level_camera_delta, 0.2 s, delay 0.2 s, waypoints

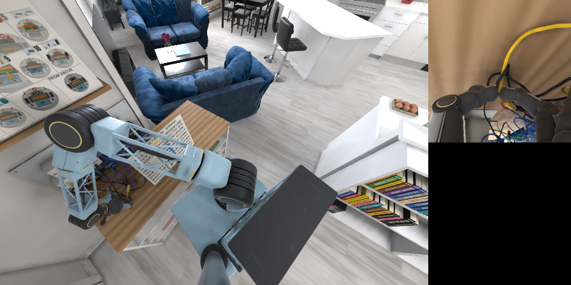R -557 953 187, 3 90 43, -93 -14 34, 0, tips 0 -13 158, 30 128 154, 0 9 160, -30 128 154. Base. Camera 1808, 0 84 54, 100 0 0

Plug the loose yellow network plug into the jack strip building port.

R500508496500500500500t500510494i500500500m500484490r500499501
